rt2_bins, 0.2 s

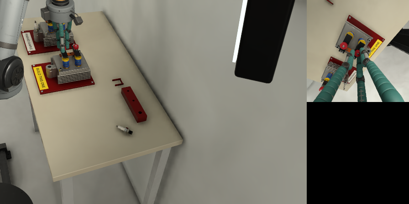R 460 254 1002, 0 0 -100, -29 -96 0, 21. Base. Camera 224 -830 1808, 40 59 -70, 89 -42 15

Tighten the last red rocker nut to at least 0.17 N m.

0 128 128 128 128 128 60 223 128 128 128
